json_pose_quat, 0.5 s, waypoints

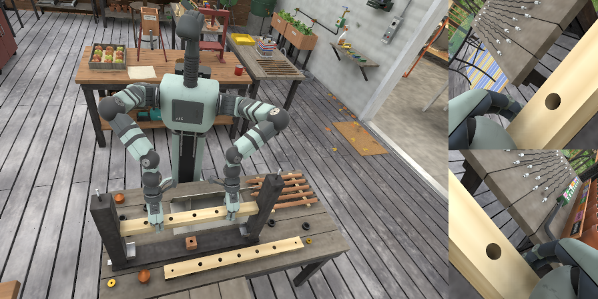R 577 -55 917, -11 -3 -99, 96 26 -12, 41, tips 13 12 104, 20 65 105, 6 65 105, -8 36 47. L 504 220 915, -11 -3 -99, -96 -26 11, 41, tips 13 -11 104, 20 -65 105, 6 -65 105, -8 -36 47. Base. Camera 1073 71 1814, -73 10 -68, 0 99 15
{"right": {"position": [0.577, -0.055, 0.917], "rotation": [0.034, -0.607, -0.792, 0.047], "gripper": 0.041, "thumb": [0.013, 0.012, 0.104], "index": [0.020, 0.065, 0.105], "middle": [0.006, 0.065, 0.105], "ring": [-0.008, 0.036, 0.047]}, "left": {"position": [0.504, 0.220, 0.915], "rotation": [0.045, 0.794, -0.606, -0.036], "gripper": 0.041, "thumb": [0.013, -0.011, 0.104], "index": [0.020, -0.065, 0.105], "middle": [0.006, -0.065, 0.105], "ring": [-0.008, -0.036, 0.047]}, "base": [0.000, 0.000, 0.000]}

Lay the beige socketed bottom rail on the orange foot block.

{"right": {"position": [0.579, -0.056, 0.786], "rotation": [0.033, -0.606, -0.793, 0.046], "gripper": 0.027, "thumb": [0.014, 0.038, 0.098], "index": [0.019, 0.051, 0.103], "middle": [0.006, 0.052, 0.102], "ring": [-0.008, 0.036, 0.046]}, "left": {"position": [0.507, 0.220, 0.784], "rotation": [0.044, 0.794, -0.605, -0.035], "gripper": 0.026, "thumb": [0.015, -0.038, 0.098], "index": [0.019, -0.052, 0.103], "middle": [0.006, -0.052, 0.101], "ring": [-0.008, -0.036, 0.046]}}
